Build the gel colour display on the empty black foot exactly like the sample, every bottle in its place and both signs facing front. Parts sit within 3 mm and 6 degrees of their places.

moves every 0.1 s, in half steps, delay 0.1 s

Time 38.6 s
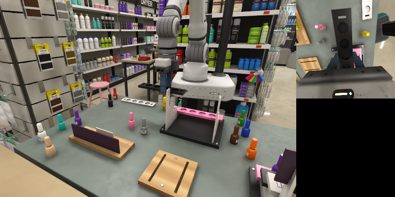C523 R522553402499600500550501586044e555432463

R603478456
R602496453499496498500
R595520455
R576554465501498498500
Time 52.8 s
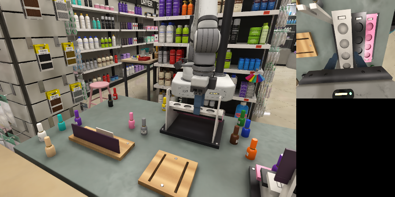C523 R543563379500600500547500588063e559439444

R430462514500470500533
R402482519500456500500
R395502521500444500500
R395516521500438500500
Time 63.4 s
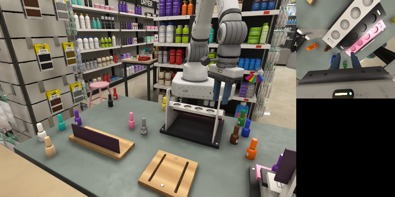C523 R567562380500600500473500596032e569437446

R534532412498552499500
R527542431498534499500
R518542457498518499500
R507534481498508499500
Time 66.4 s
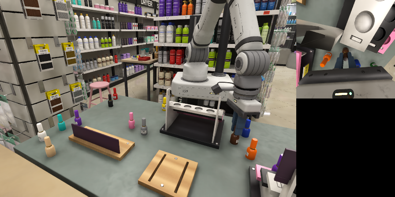C523 R574578365500600500501500600013e572449428

R497426503500456500500
R495432503500438500500
R493442502500430500500
R491450504502426501500
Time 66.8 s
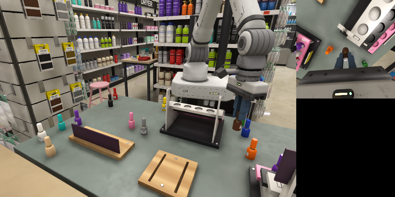C523 R573564366500600499467501595013e571443437

R486452505502426501500
R481452507500426500500
R476456510500426500500
R470462512500426500500
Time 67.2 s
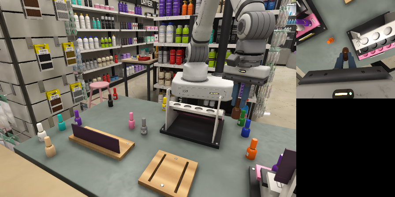C523 R570554367500600500424500565013e570439443

R465468515500426500500
R460474516500426500500
R455482519500426500500
R453490520500426500500
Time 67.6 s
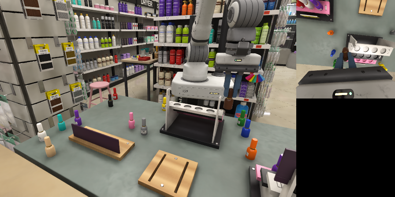C523 R562547370501600500401501517013e567437448

R453498520499430502500
R463514515499448502500
R476526510500468500500
R489528503502486501500
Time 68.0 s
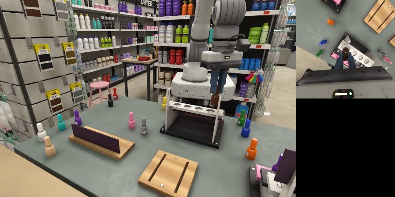C523 R554549374500600500404500474013e564436449

R498518501
R500508500
hold
hold
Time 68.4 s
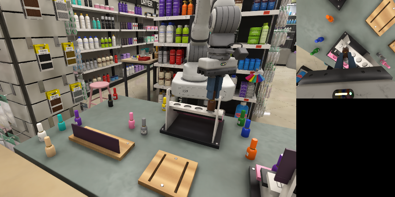C523 R553552374500600500405500470013e564437447

hold
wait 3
R502502501
R501504502
R501506502
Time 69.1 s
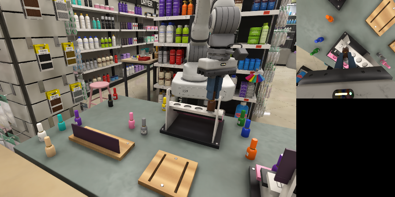C523 R553553374500600500405500470013e564437447

R500506500
R500508500
R500508500
R500508500
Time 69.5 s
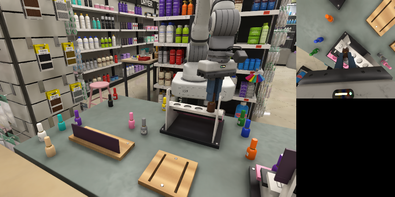C523 R553554374500600500405500470013e564438446

R500506500
R500506500
hold
hold
R500500500
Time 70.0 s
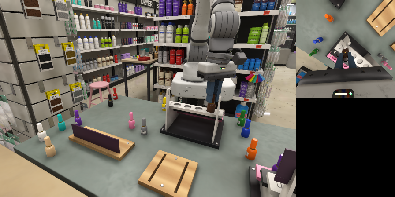C523 R553555374500600500405500470013e564438446

hold
hold
hold
R500500500500500500510
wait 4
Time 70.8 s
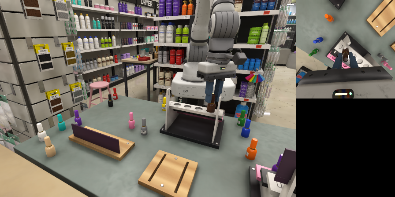C523 R553555374500600500405500470023e564438446

hold
R500490500
R500466500
R491440502498504499508
R475416508500512500500
